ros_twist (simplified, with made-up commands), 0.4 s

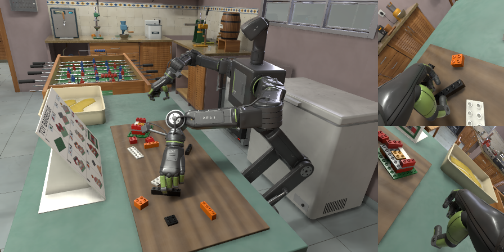R 487 -173 88, 1 -1 -100, 99 10 0, 27, tips 16 18 106, 17 76 108, 6 43 74, -10 40 66, -21 39 60. L 523 526 35, 0 -1 -100, -27 -96 1, 16, tips 17 -25 107, 18 -68 108, 6 -44 74, -10 -40 66, -21 -39 60. Base. Camera 606 1221 581, -19 -89 -42, -98 19 4

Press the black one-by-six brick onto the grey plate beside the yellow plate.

right_twist: {linear: {x: 0.000, y: 0.000, z: 0.000}, angular: {x: 0.00, y: 0.00, z: 0.00}}
right_gripper: {position: 0.027}
right_thumb: {thumb_x: 0.000, thumb_y: 0.000, thumb_z: 0.000}
right_index: {index_x: 0.000, index_y: 0.000, index_z: 0.000}
right_middle: {middle_x: 0.000, middle_y: 0.000, middle_z: 0.000}
right_ring: {ring_x: 0.000, ring_y: 0.000, ring_z: 0.000}
right_little: {little_x: 0.000, little_y: 0.000, little_z: 0.000}
left_twist: {linear: {x: 0.000, y: -0.005, z: 0.001}, angular: {x: 0.00, y: 0.00, z: 0.00}}
left_gripper: {position: 0.016}
left_thumb: {thumb_x: 0.000, thumb_y: 0.000, thumb_z: 0.000}
left_index: {index_x: 0.000, index_y: 0.000, index_z: 0.000}
left_middle: {middle_x: 0.000, middle_y: 0.000, middle_z: 0.000}
left_ring: {ring_x: 0.000, ring_y: 0.000, ring_z: 0.000}
left_little: {little_x: 0.000, little_y: 0.000, little_z: 0.000}
cmd_vel: {linear: {x: 0.000, y: 0.000}, angular: {z: 0.000}}
